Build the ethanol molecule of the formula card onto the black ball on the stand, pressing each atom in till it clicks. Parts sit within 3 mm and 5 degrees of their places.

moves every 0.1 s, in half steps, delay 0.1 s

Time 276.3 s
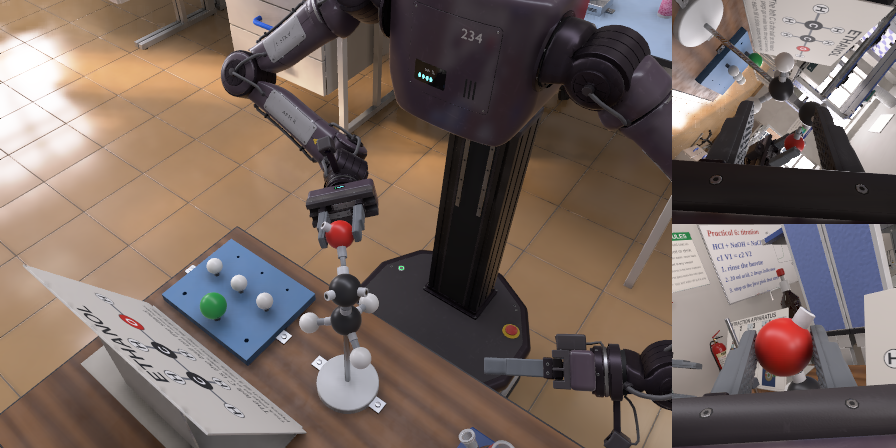C546 R498660394495477403403524499041e451663515 L548677351407528523465418454047e648660402

R496486501
R497492496
R501498494
R501502492
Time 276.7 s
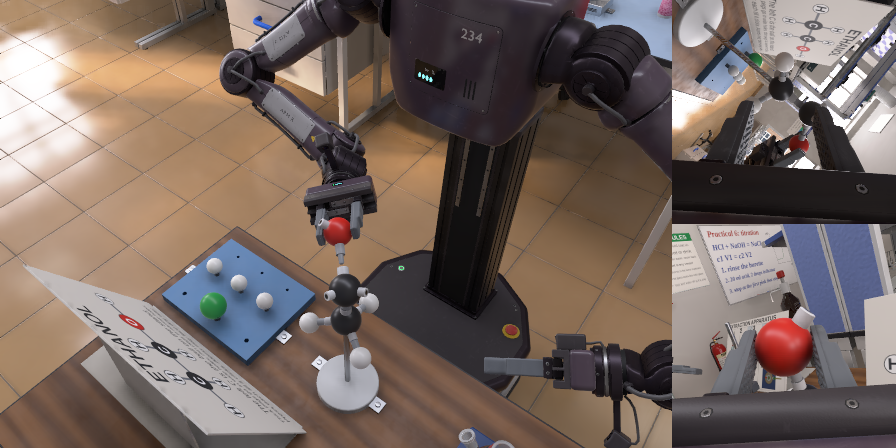C546 R498657393495477403403524499041e451663515 L548677351407528523465418454047e648660402

R501502492
R502502487
R503506479
R503510471
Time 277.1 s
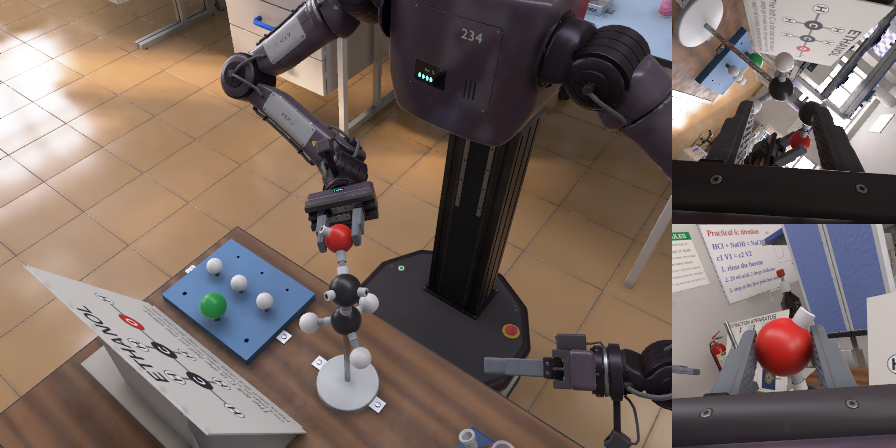C546 R498659390496477403403524499041e451664513 L548677351407528523465418454047e648660402

R503508473
R502508475
R501506484
R499502494
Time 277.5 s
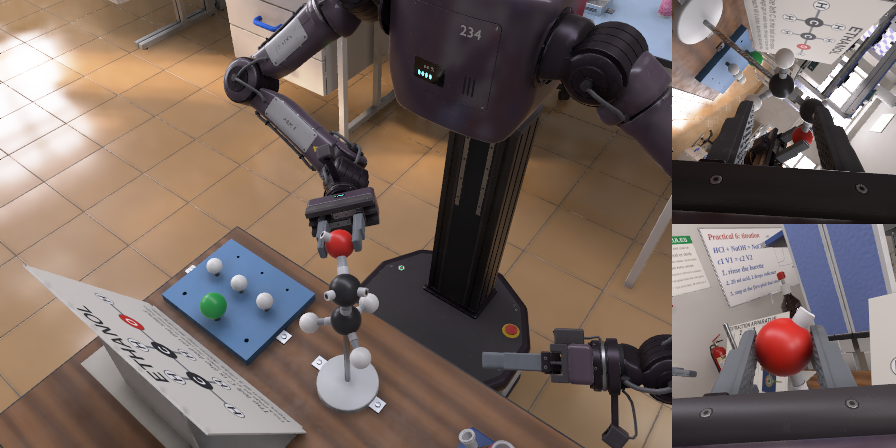C546 R498659389495475403403524498041e453665510 L548676352407528523464418455047e648659402

R498500502e491490506
R499496508
R499496508
hold
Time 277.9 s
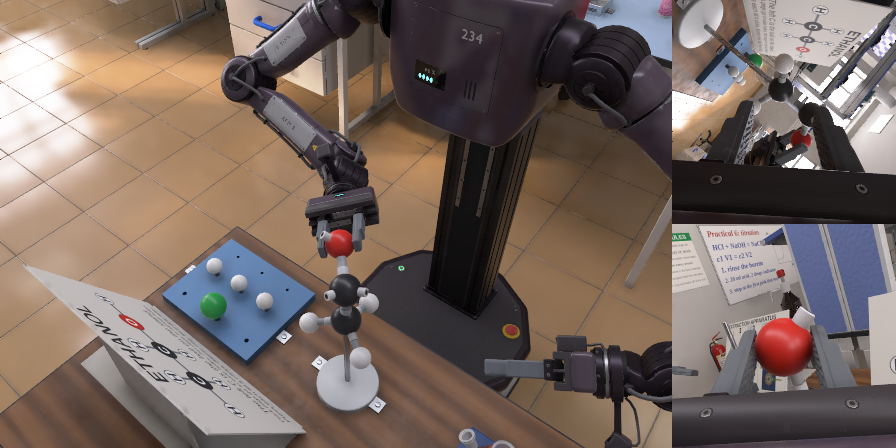C546 R498659389496477403403524499041e452664511 L548677350407528523465419454047e648659402

hold
R501498504500500500519
R500498500
R500498500
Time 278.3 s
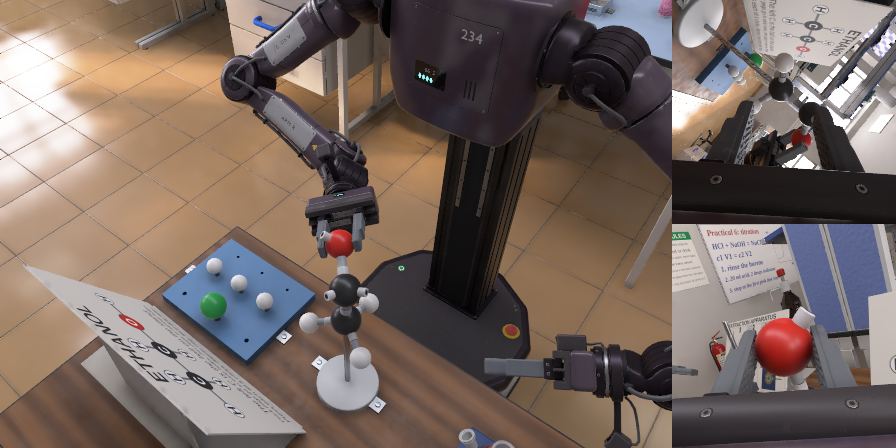C546 R498659389496477403403524499041e452664511 L548677351407528523465419454047e648660402

hold
hold
hold
hold
hold
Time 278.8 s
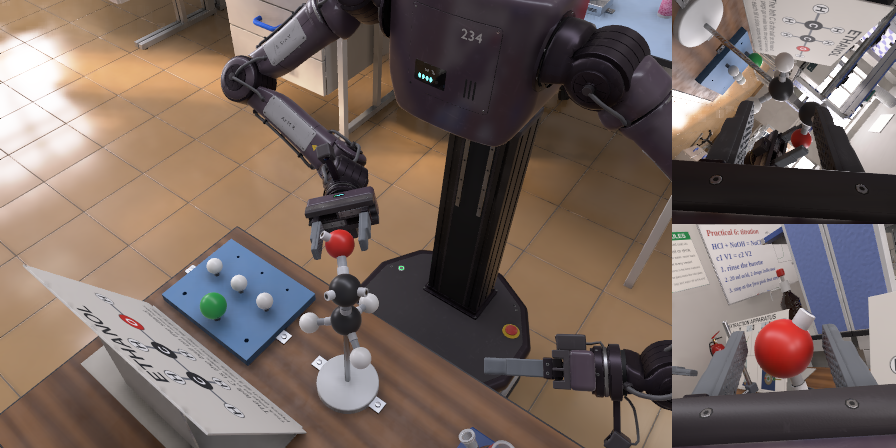C546 R498659388496477403403524499060e452664511 L548677351407528523465418454047e648660402

hold
hold
R499500504
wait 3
R502510544
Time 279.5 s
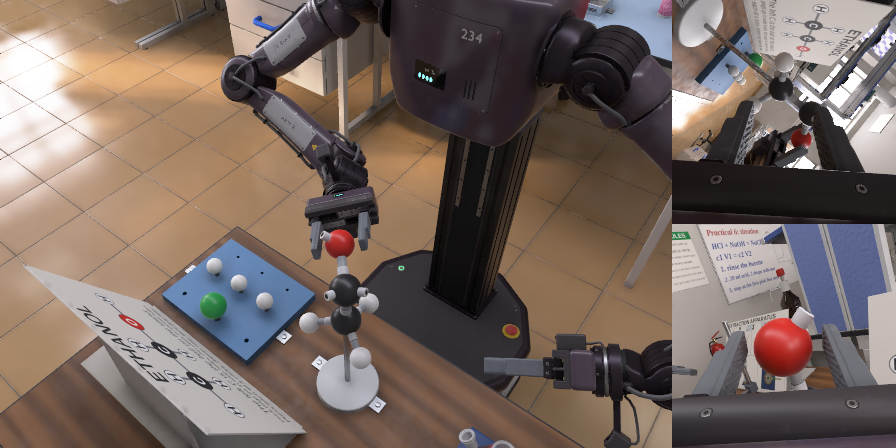C546 R498659389496477403403524499060e452664511 L548677351407528523465418454047e648660402

R500524583502498502500
R481546591519494507500
R459566578535492512500
R442582563541490513500e472406584
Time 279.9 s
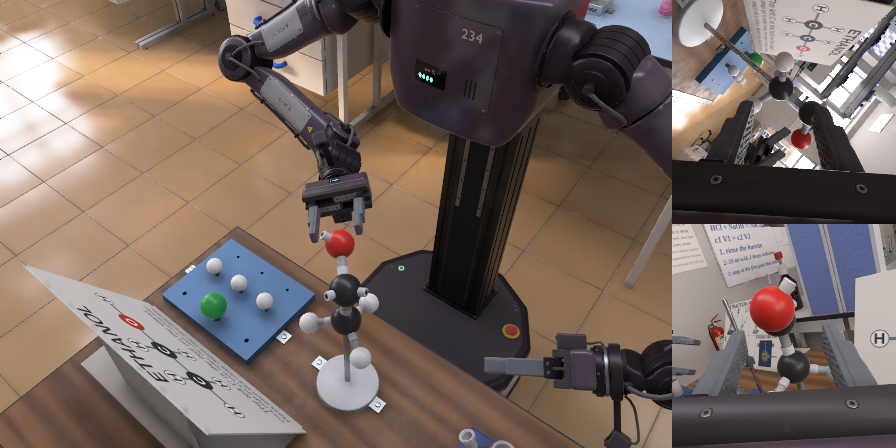C546 R496667404499487401402521498060e449659524 L548677351407528523465418454047e648660402

R433588548539490514488
R428592541537492512500
R427594537537492512500
R429594535537490512500
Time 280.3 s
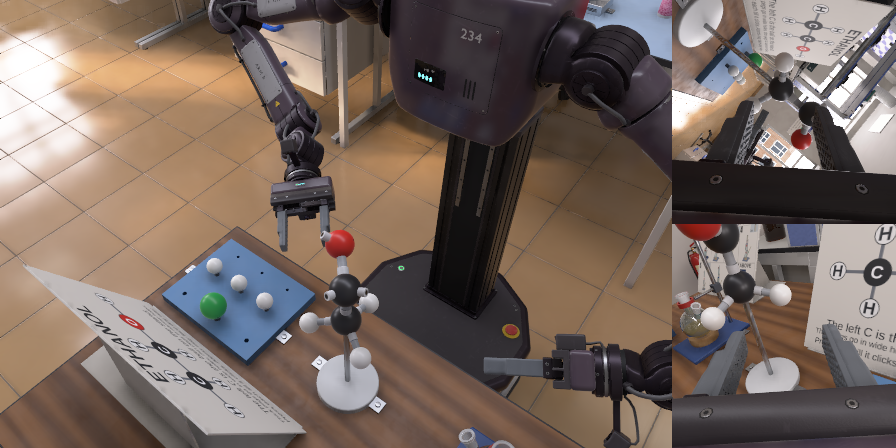C546 R481687414505516401401512497054e445642540 L548677351407528523465418454047e648660402

R428594531537492512500
R431598524539492514500
R438598517539490514500
R456578506534492510500
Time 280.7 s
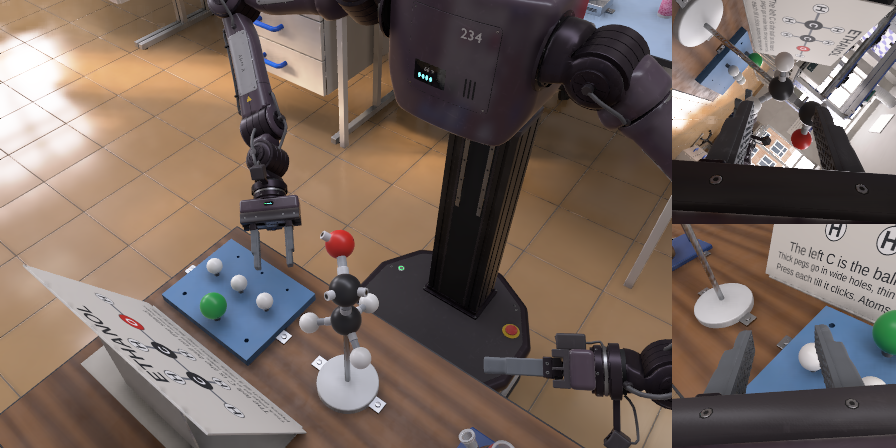C546 R466708419509543410400504492048e445636544 L548677351407528523465418454047e648660402

R475554498526494508500e488506468
R491526497513498506500e490498475
R498506500505500503500e496500489
hold
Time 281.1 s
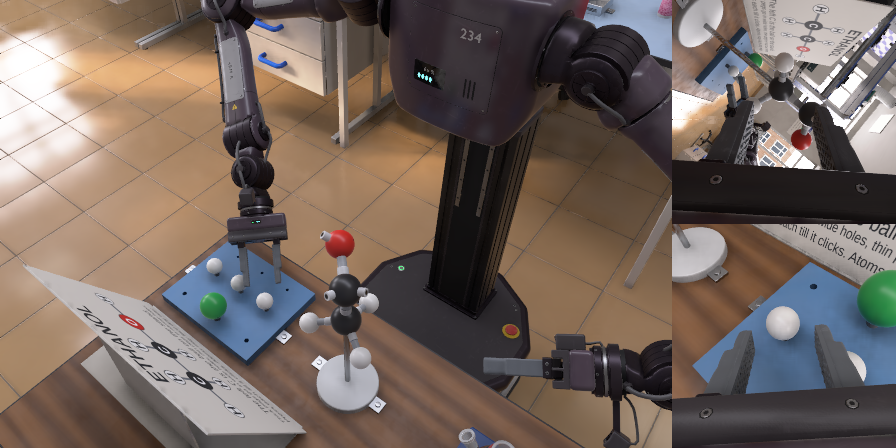C546 R461718419509557418401500489048e443636538 L548677351407528523465419454047e648659402

hold
hold
hold
R502500500
hold
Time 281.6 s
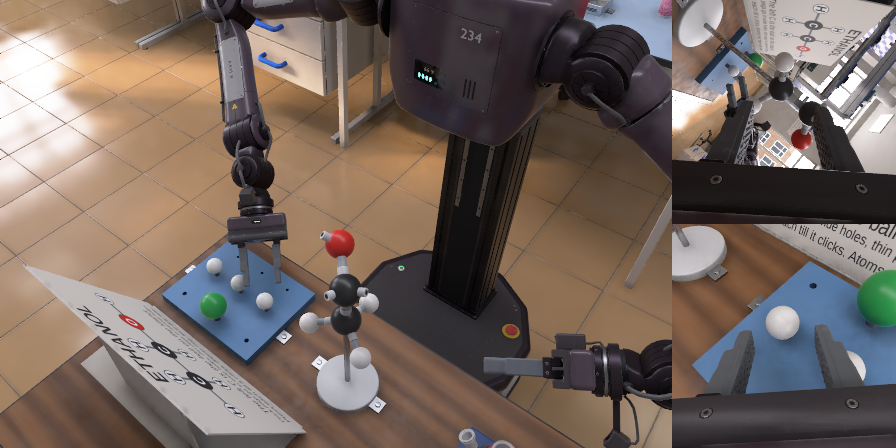C546 R461718419509557418401500489048e443636538 L548677351407528523465418454047e648660402

hold
hold
R505512481
R506526462
R505526461
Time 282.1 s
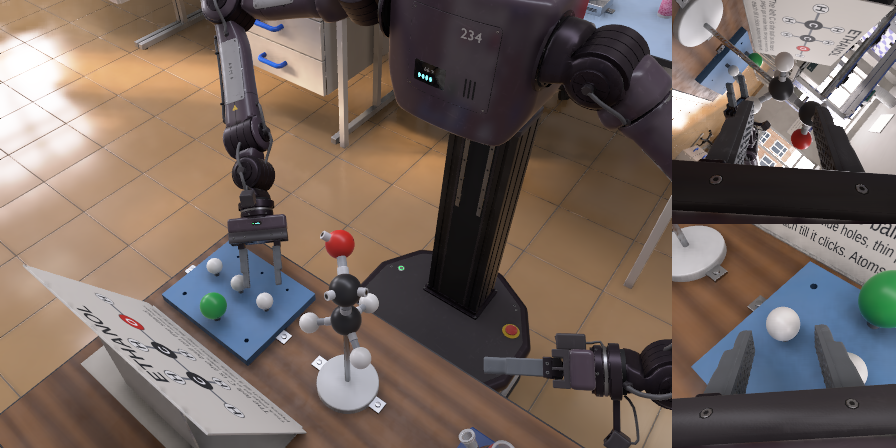C546 R461719417509557418401500489048e443638536 L548677351407528523465418454047e648659402

R503518473500500500460
R504510485500500500460
R501504496500500500460
R502500500500500500460
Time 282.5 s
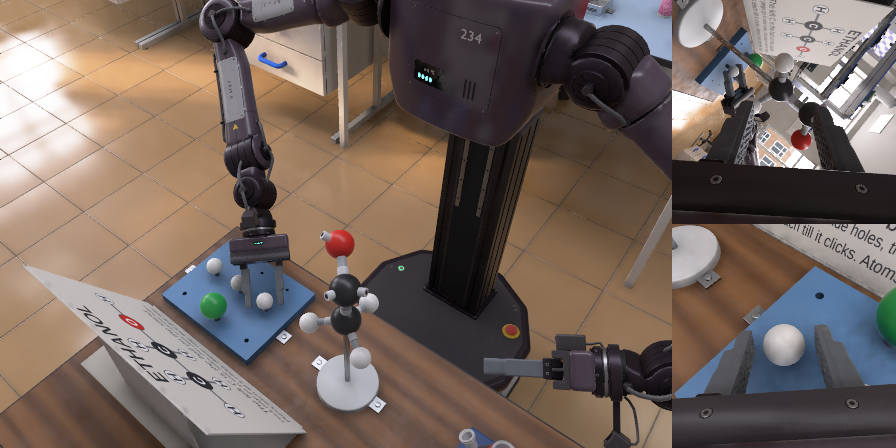C546 R462724410509557419401500489046e442642529 L548677351407528523465419454047e648659402

R500500500500500500469
hold
hold
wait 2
R500474502
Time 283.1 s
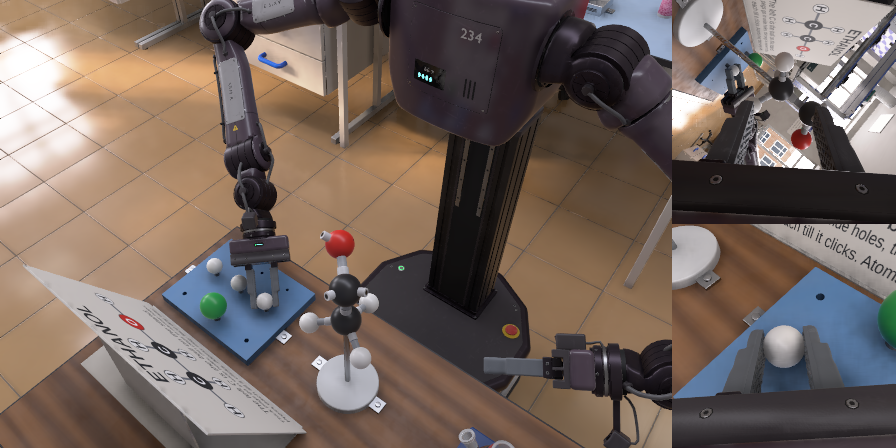C546 R462724410509557419401500489030e442643529 L548677351407528523465418454047e648659402

R502446500502500498500
R507430491507498485500
R511424480515494471500
R520414462520490462500
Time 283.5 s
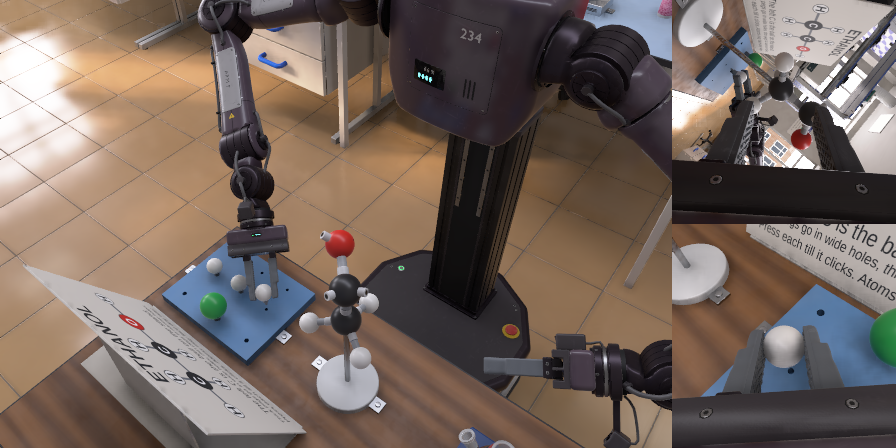C546 R462715409512559420401505489030e442639531 L548677351407528523465418454047e648659402

R525404447523490457500e481470436
R530400438525490455500
R534400435525490457500
R537404433525490457500
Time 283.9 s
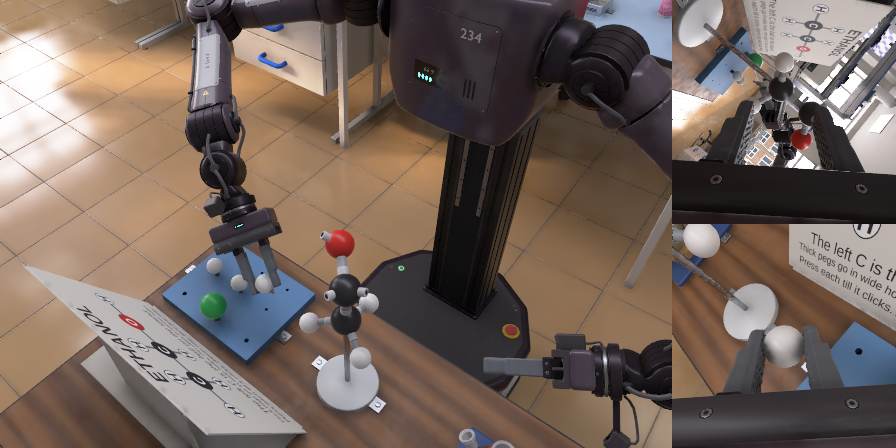C546 R467695398536563432408537485030e438633520 L548677351407528523465418454047e648659402

R537404431525490455500
R539406430524490453500
R541410432524490453500
R544418436524490453500
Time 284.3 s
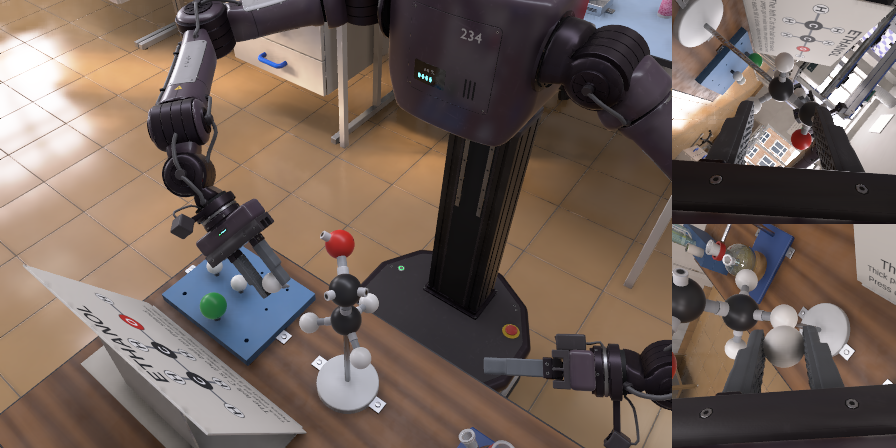C546 R475675383562558448427568490030e439629496 L548677351407528523465419454047e648659402

R545430442524490453500
R538454461520492462500
R525478481512496476500
R512492498506498487500
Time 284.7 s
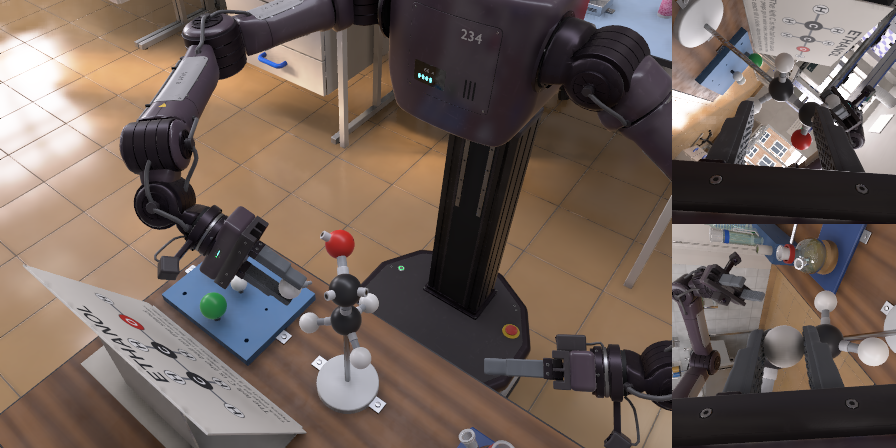C546 R485660370582543463454589500030e448623473 L548677351407528523465419454047e648659402

hold
hold
hold
hold
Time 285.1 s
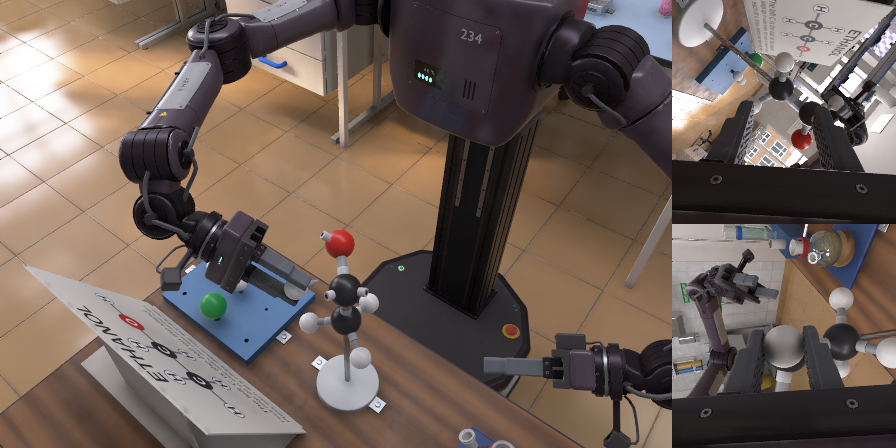C546 R486659370585539464459591502030e450623470 L548677351407528523465418454047e648660402

hold
hold
R501500506
hold
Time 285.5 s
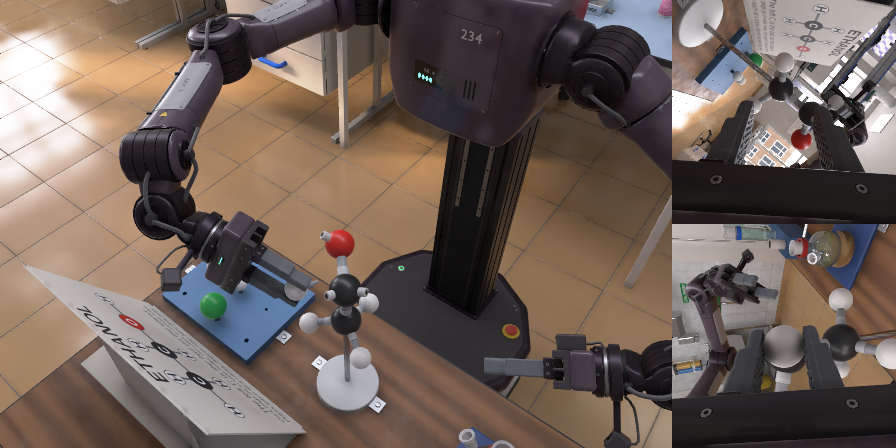C546 R486660369585539464459591502030e450623470 L548677351407528523465418454047e648660402

hold
hold
R500498486500502500500
R500498467
R509500470
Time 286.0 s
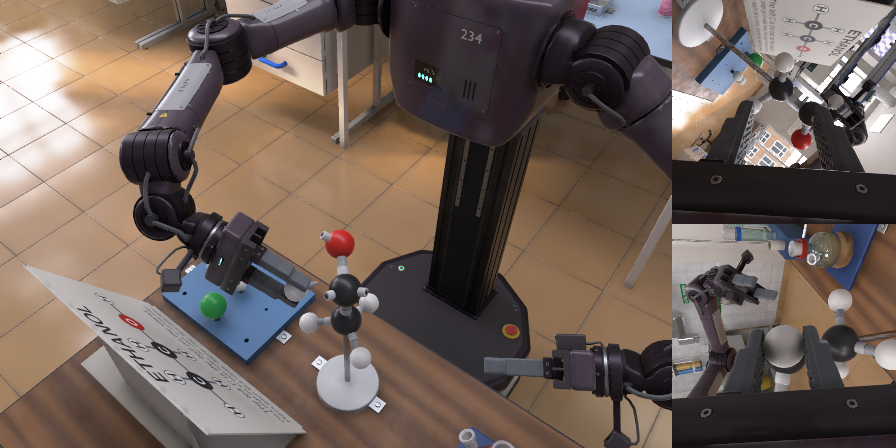C546 R486660368585539464459591502030e450623469 L548677351407528523465418454047e648660402

R514504485
R511504502498502500500
R508502511
R508502513
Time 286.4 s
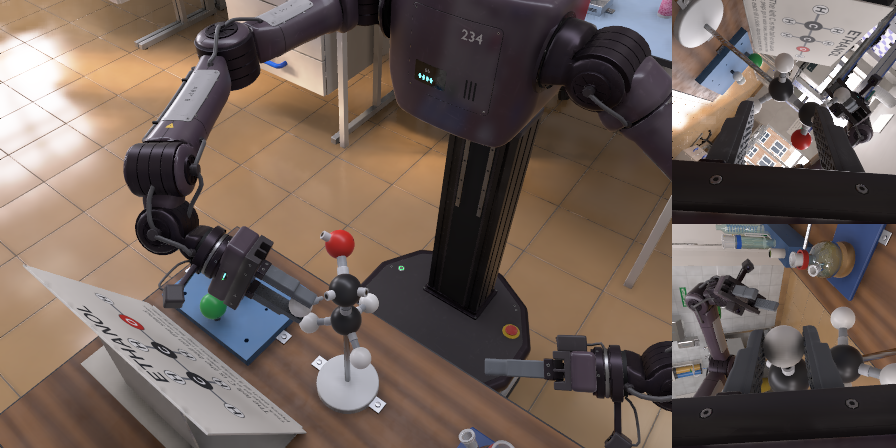C546 R488661363584539463459591502030e454623465 L548677351407528523465419454047e648660402

R514502512e493506507
R521506515e490510514
R524508522
R522506521
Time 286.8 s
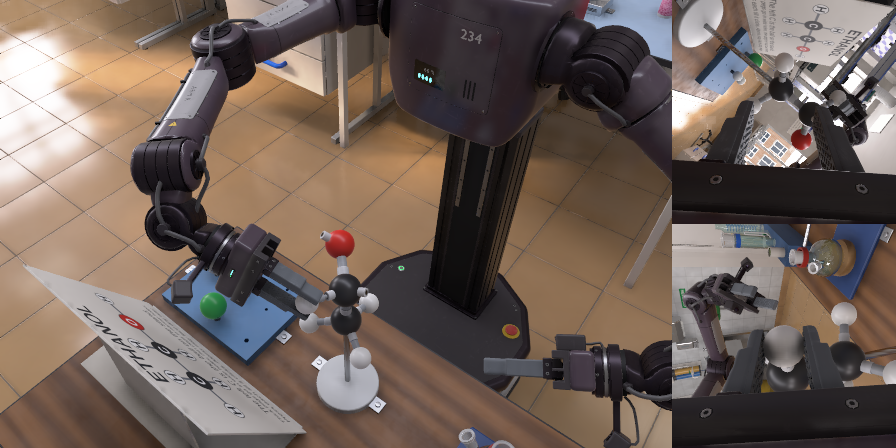C546 R491662365584539463459591502030e451625469 L548677351407528523465419454047e648660402

R524508520
R515504516
R506500509
R499498504
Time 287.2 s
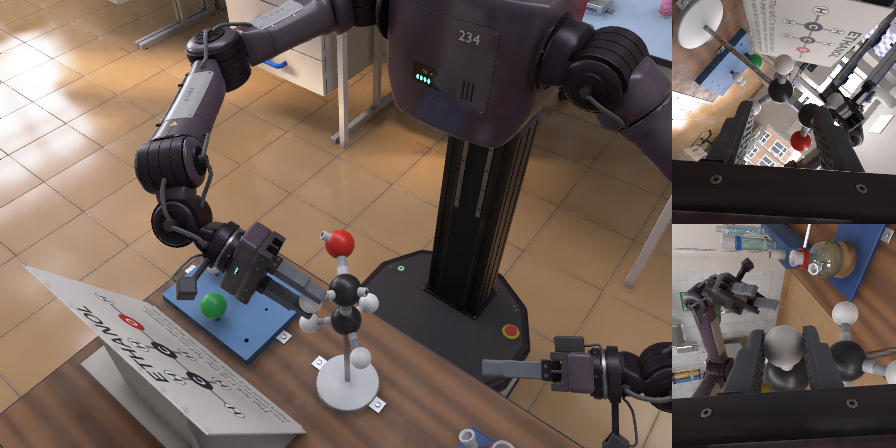C546 R491662366584539461459591502030e449627471 L548677350407528523464419454047e648660402

R494496501
R494494501
R494494501
hold
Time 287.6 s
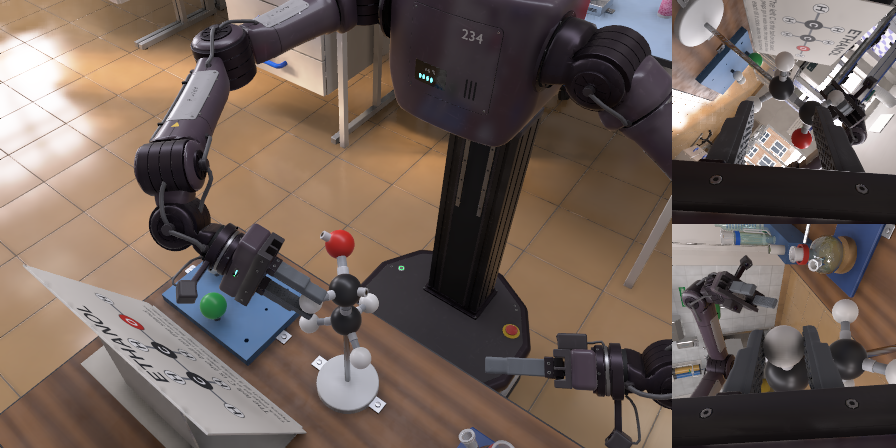C546 R491662366584539463459591502030e451625468 L548677351407528523465418454047e648660402

hold
R496496503500500500519
R501496504
R501498506
hold
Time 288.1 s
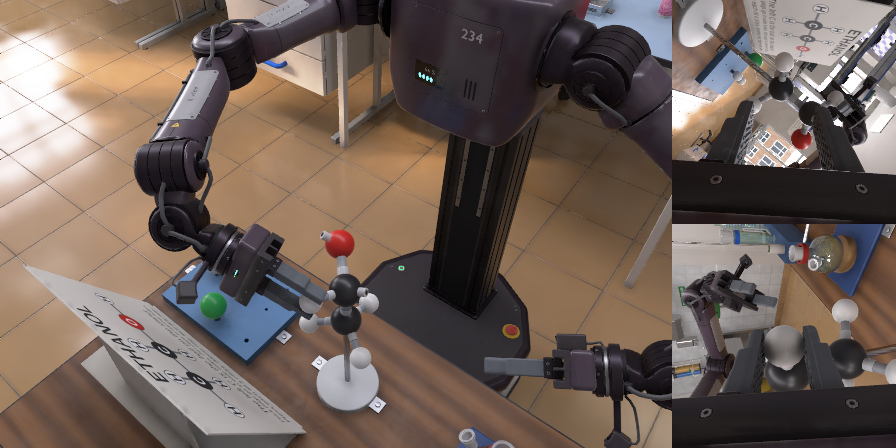C546 R491662366584539463459591502030e451625468 L548677351407528523465418454047e648659402

hold
hold
hold
hold
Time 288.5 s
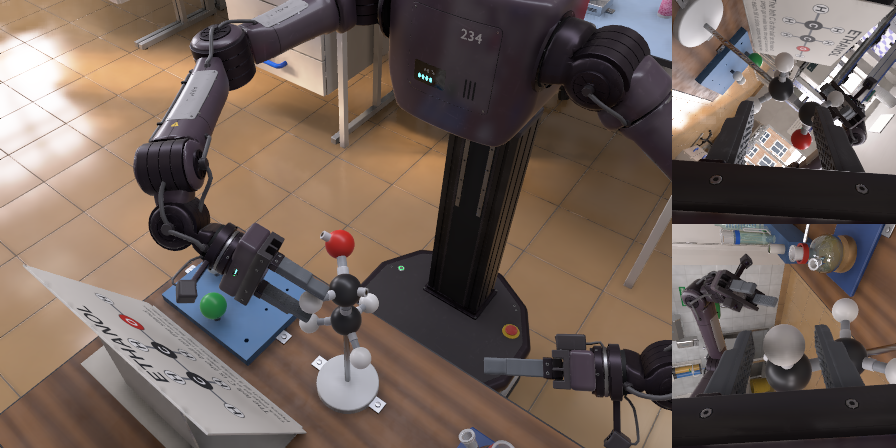C546 R491662366584539463459591502049e451625469 L548677351407528523465418454047e648659402

R469484518
R439474535499500504500
R425496560494494523500
R428528579491488542500
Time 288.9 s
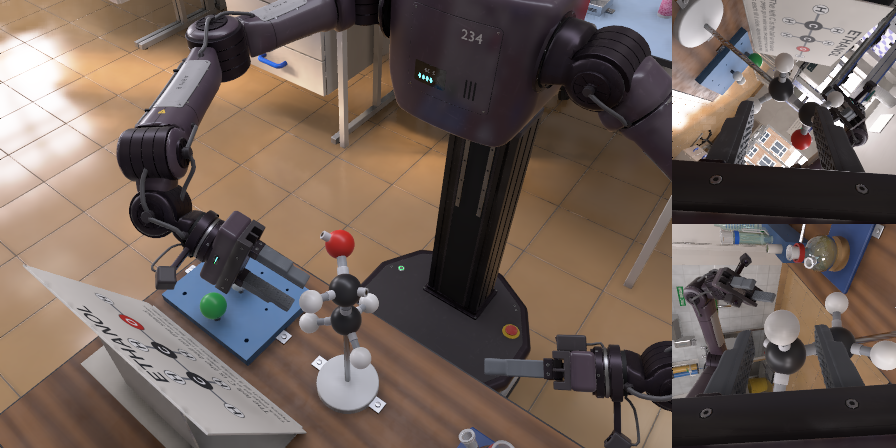C546 R482659370583542463455590501049e449622471 L548677351407528523465418454047e648659402

R434554590490486546500
R441570595489486544500
R445576595489488544500e471492580
R447578592491488542500e477490577
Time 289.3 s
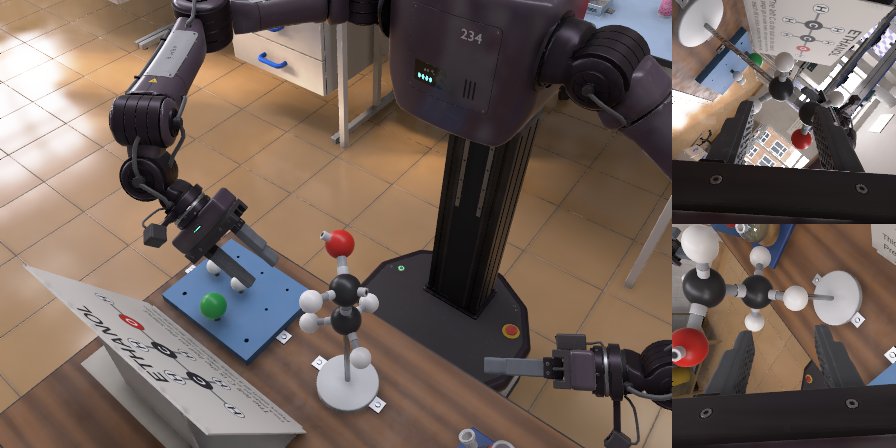C546 R468672389568565466428569488049e441617486 L548677351407528523465418454047e648660402

R449580592491488540500
R451582592491488540500
R452586589491488540500
R454590587491488542500
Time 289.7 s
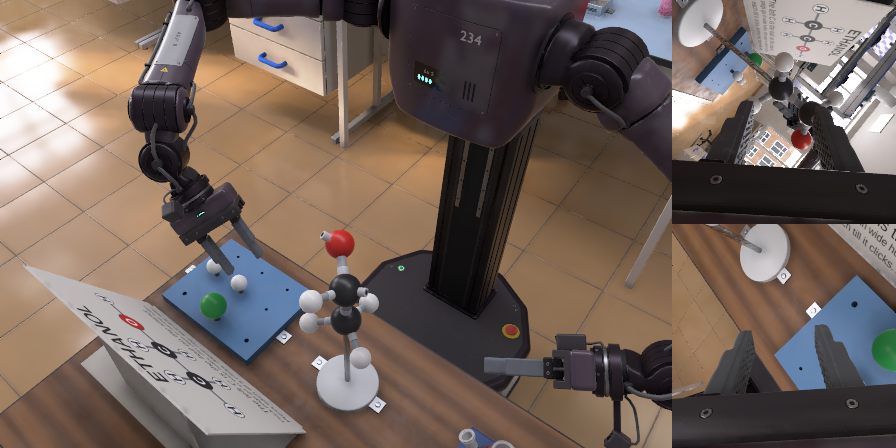C546 R457690409548581466412542477049e437617505 L548677351407528523465418454047e648660402

R455592583489488544500
R460590574489488544500e502512560
R474574551492490538500
R486550525493494530500
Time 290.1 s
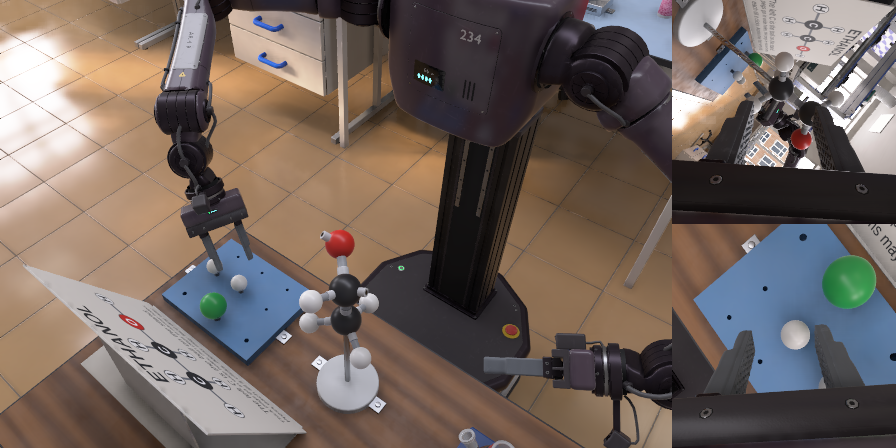C546 R448710426523590463406511467049e437620521 L548677351407528523465418454047e648660402

R495526509497496517500
hold
hold
R500500502
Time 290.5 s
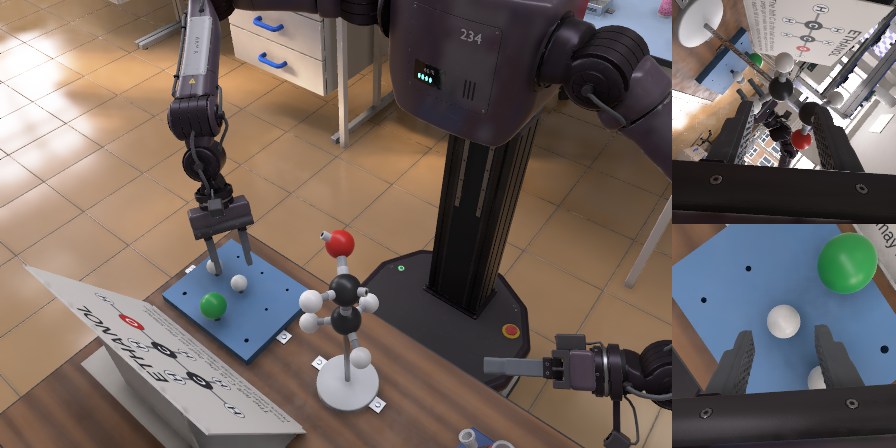C546 R447715427515591461407500464049e437622523 L548677351407528523465418454047e648660402

R500504500
R505524491
R509542482498502498500
R509544480
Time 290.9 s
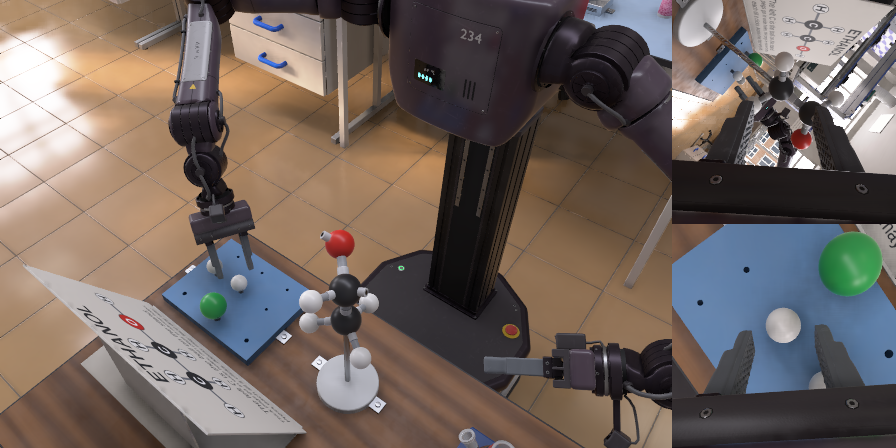C546 R447719426515591461407500464049e437623522 L548677351407528523465418454047e648660402

R506534487498500500460
R505520493498500500460
R504508497500500500460
hold
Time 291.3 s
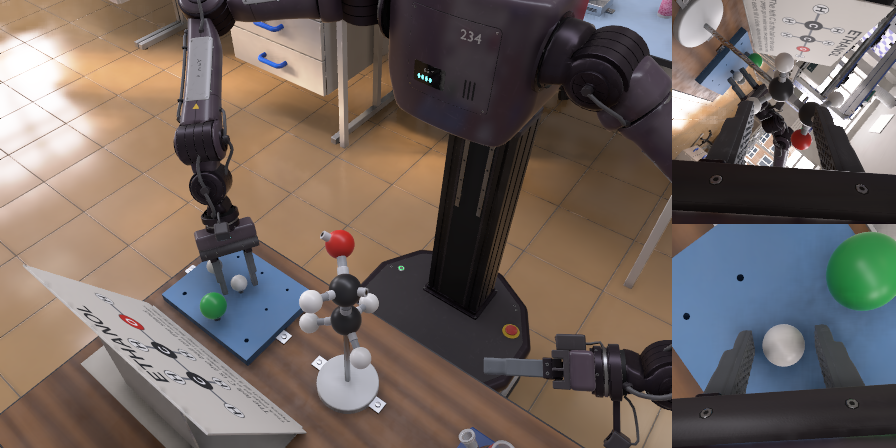C546 R448726423516590460406500465043e437626517 L548677351407528523465418454047e648660402

R500498502500500500464
R498498502
hold
hold
hold
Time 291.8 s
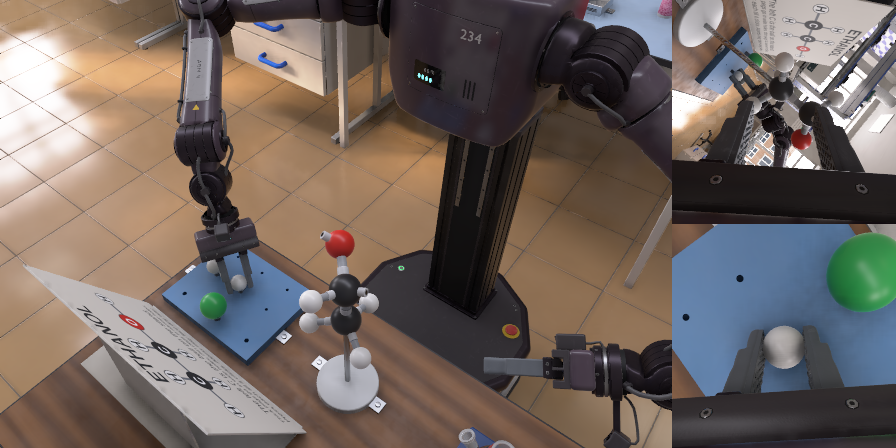C546 R448726422516590460407501464029e437626516 L548677351407528523465418454047e648660402

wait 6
R500498500
hold
hold
R500472502
R500444500
R509426494496496489500e497472509
R520418486494490477500
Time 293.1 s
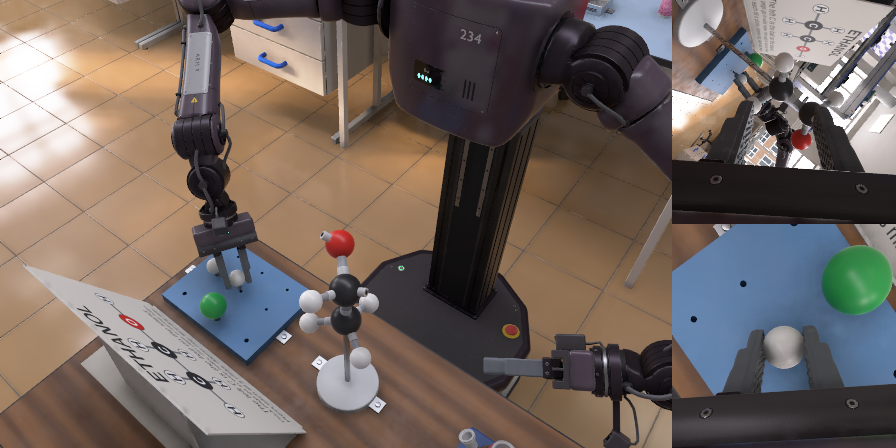C546 R448720422515590460407500465029e437624518 L548677351407528523465418454047e648660402

R532402474493488469500
R543392464492488467500
R550388459492486467500
R551388457490486465500
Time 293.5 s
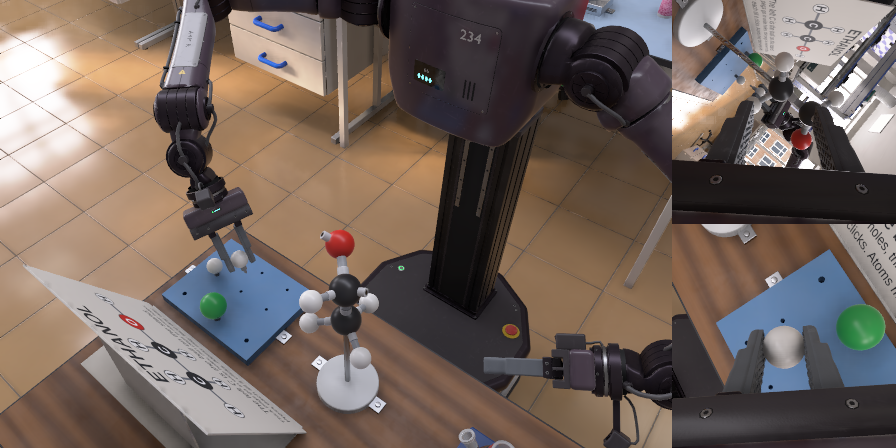C546 R455699417537583458411517457029e437619519 L548677351407528523465418454047e648660402

R553390454490488465500e499482468
R555392454492488467500
R559392451492486467500
R561396451490486465500
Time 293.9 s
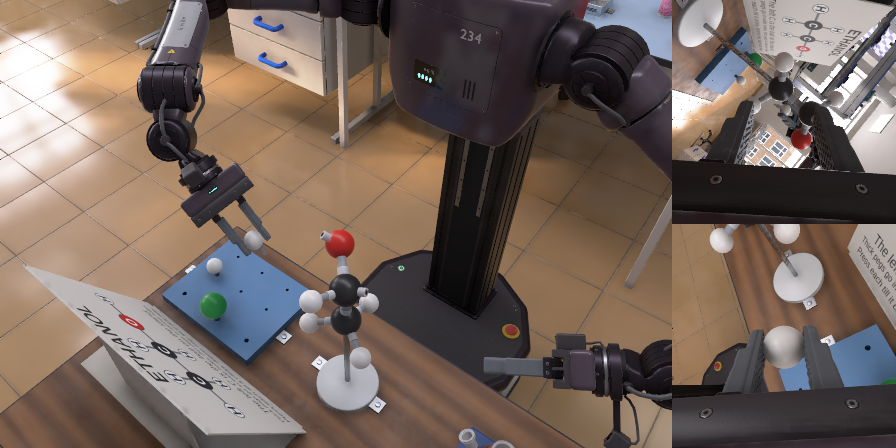C546 R466675406560568458423535447029e437616512 L548677351407528523465418454047e648660402

R563398451489486461500
R565406452489486459500
R555434464490488465500
R539464479491490473500
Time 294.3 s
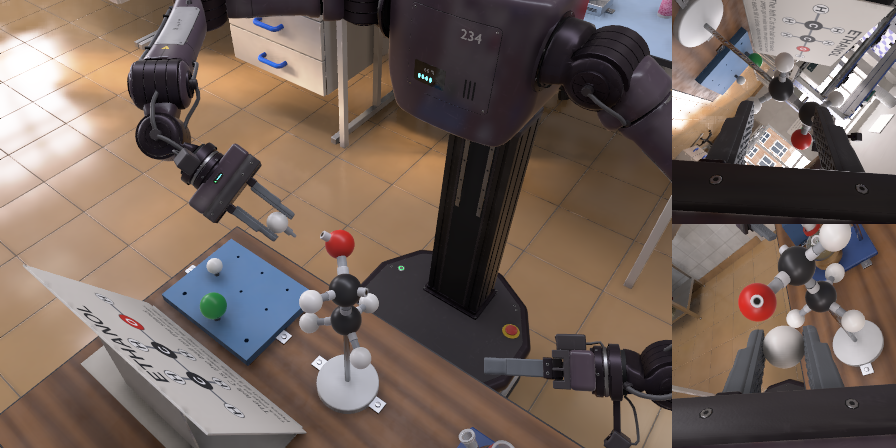C546 R480653395581545461441551437029e437617502 L548677351407528523465418454047e648660402

R519484493495494485500
hold
hold
R501500504
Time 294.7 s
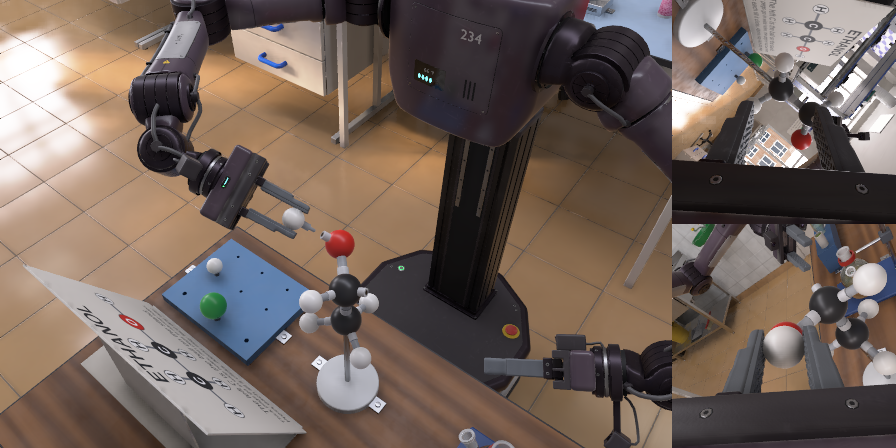C546 R485648392587533464452555432029e438621498 L548677351407528523465419454047e648660402

hold
hold
R509506503
R516510501500500498500
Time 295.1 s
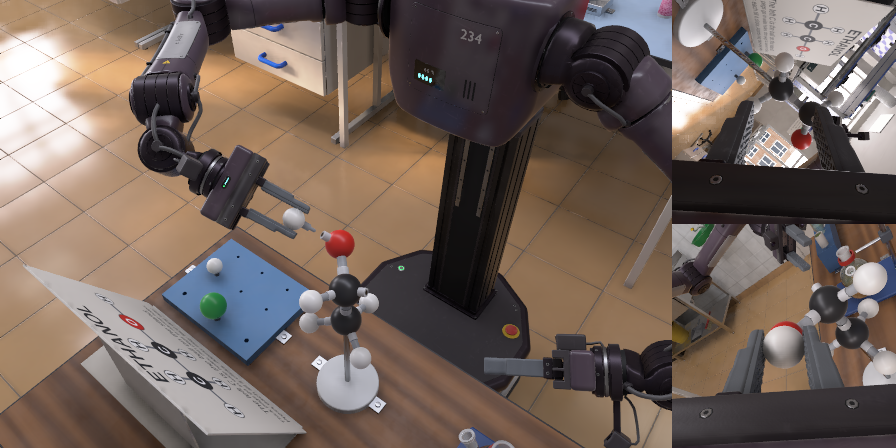C546 R486648392587533464451555432029e438621498 L548677351407528523465418454047e648660402

R516510501
R514512502
R519514503
R527518501e502504498
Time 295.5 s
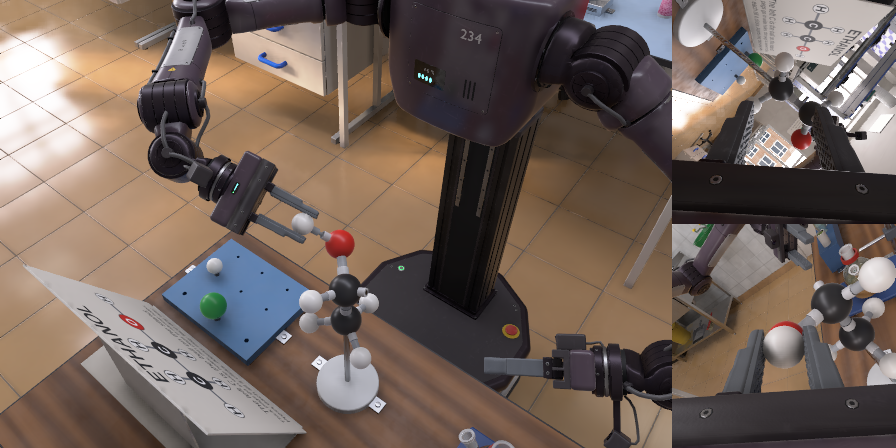C546 R489651392588532465452556432029e438623497 L548677351407528523465418454047e648660402

R522516500e504504497
R522518500
R516512501
R507506503
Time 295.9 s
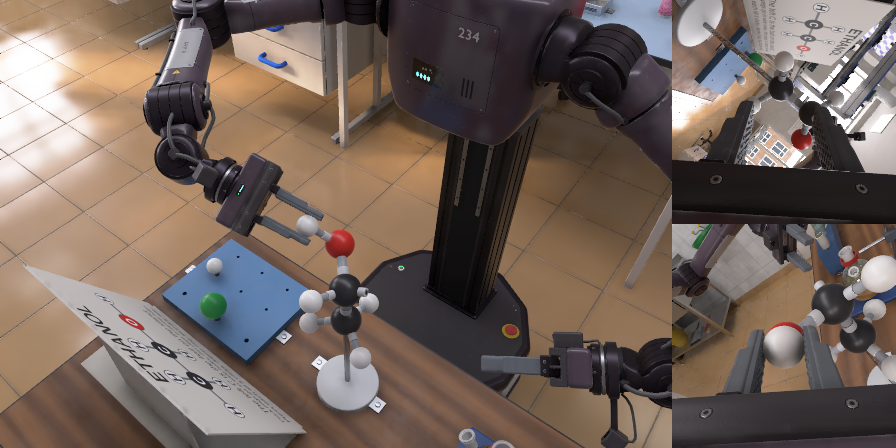C546 R490652392587531463452555432029e438623498 L547677351407528523464418454047e648659402

R500500502
R494496503
hold
R496494503500500500500
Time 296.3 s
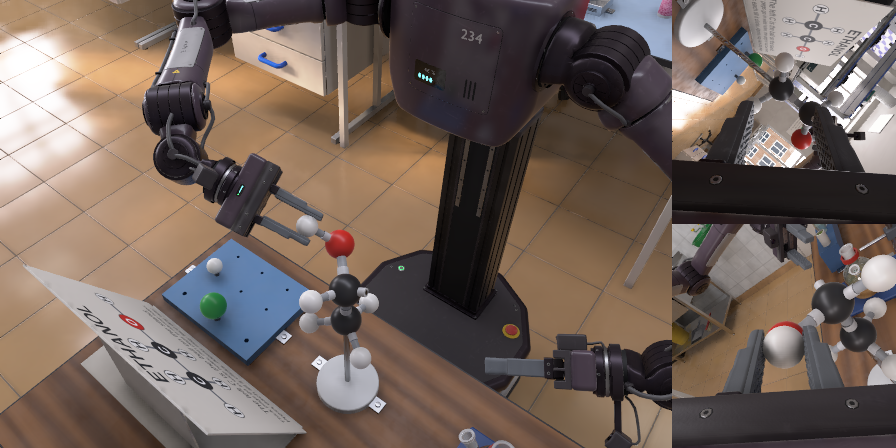C546 R490652392588532464452555432029e438623498 L548677351407528523465418454047e648660402

hold
hold
R498498502500500500519
R502500502
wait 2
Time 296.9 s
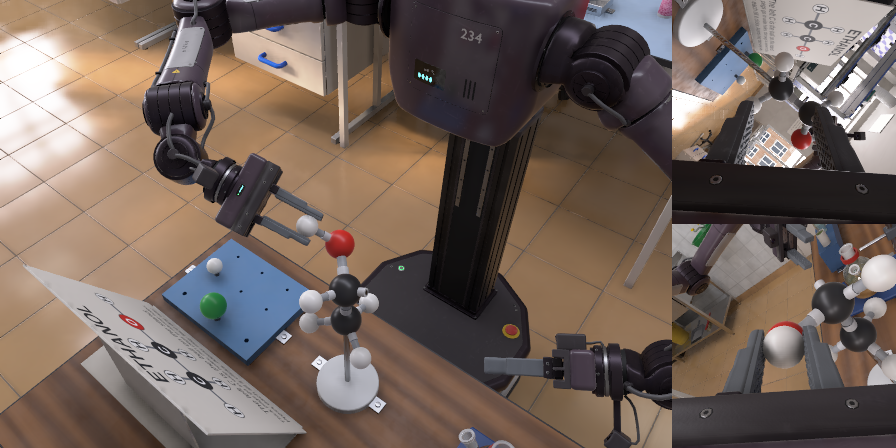C546 R490652392588532464452555432029e438623498 L548677351407528523465418454047e648659402

hold
hold
R501498504498500500500
hold
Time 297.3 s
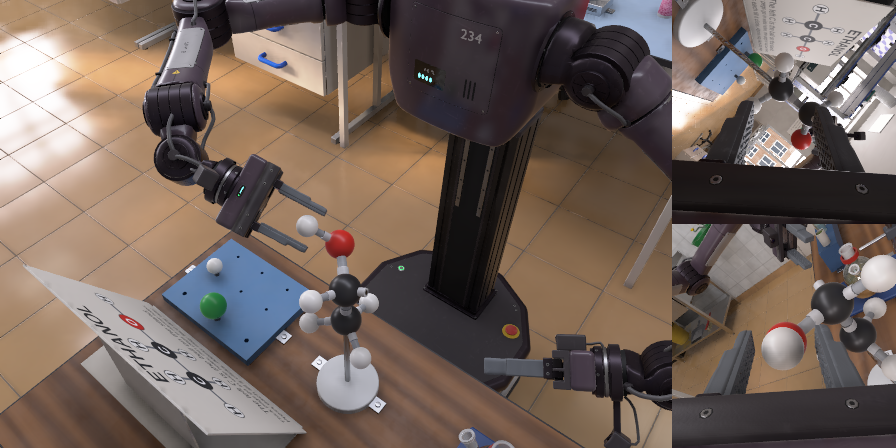C546 R490652391588532464452555432048e438623498 L548677351407528523465418454047e648660402

hold
R468488516
R434482532
R415504549490502504500
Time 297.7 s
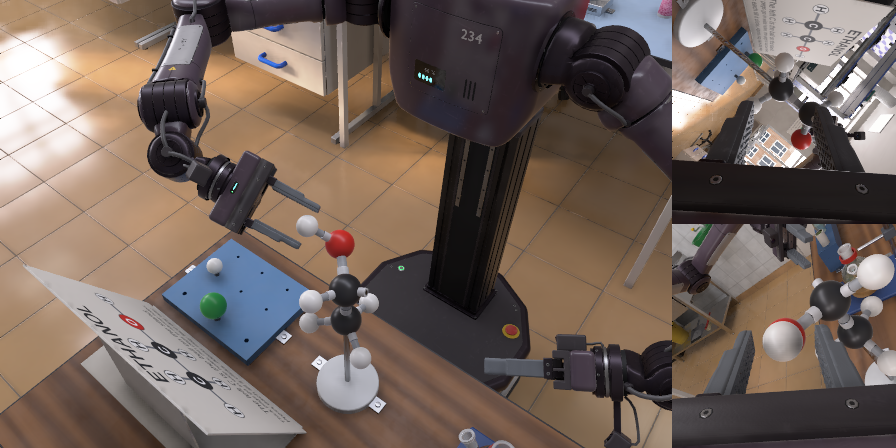C546 R486650393587532464452555432048e438622499 L548677351407528523465419454047e648660402

R413540562481504507500
R416564565479504510500
R422574564481502509500
R428580563481502509500
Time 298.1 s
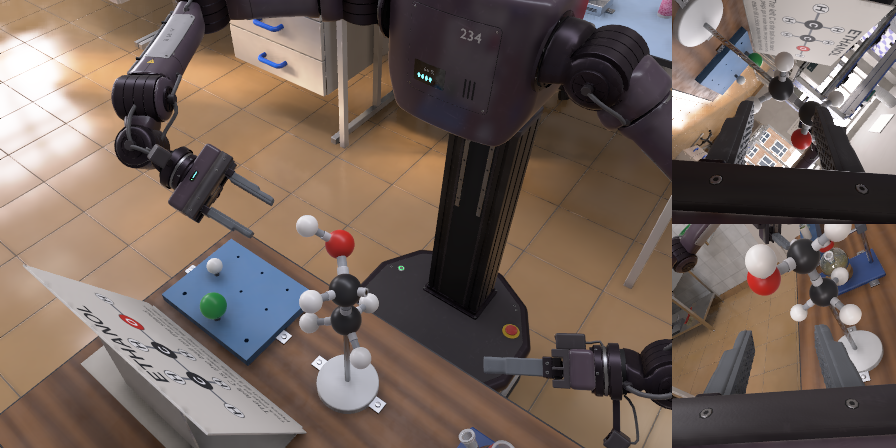C546 R467660406585532458447543427048e437621511 L548677351407528523465418454047e648660402

R432584563483504507500
R434586562485504507500
R433588560485502509500
R435588560485502509500
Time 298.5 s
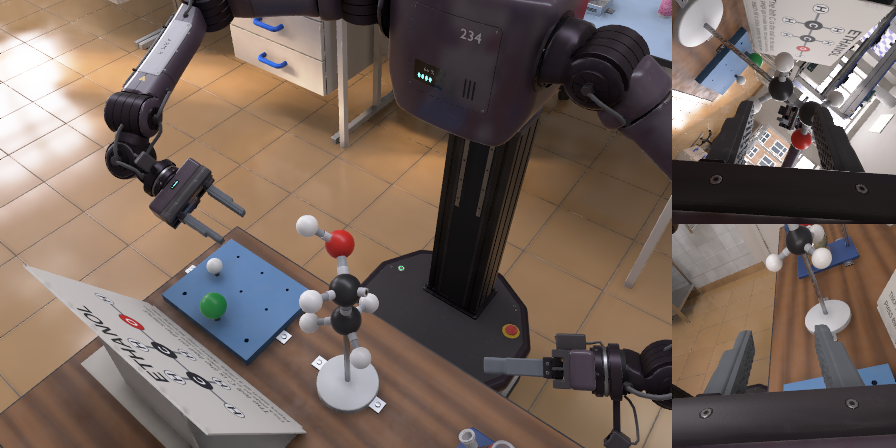C546 R451679419582531451443530424048e437624518 L548677351407528523465418454047e648660402

R439590557483502507500
R441592557483504507500
R441594557483504509500
R444598554481504509500
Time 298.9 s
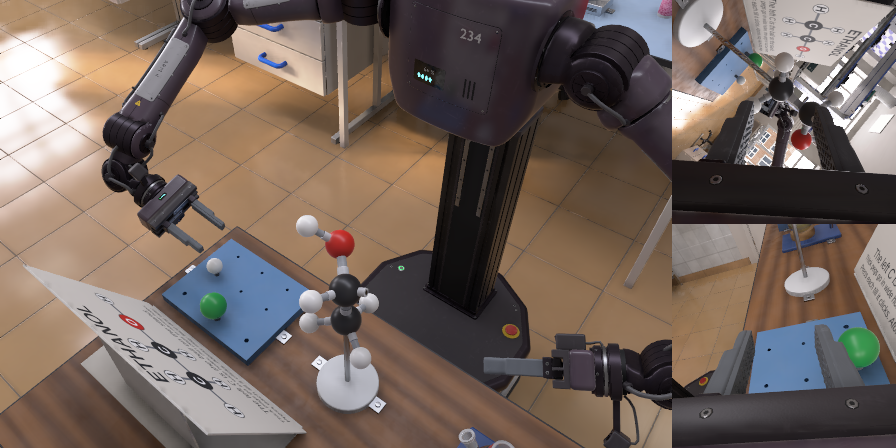C546 R437699431579529446440517422048e437629518 L548677351407528523465418454047e648660402

R453598547481504509500
R471580529483504509500
R488556514487504506500
R499530504492502503500
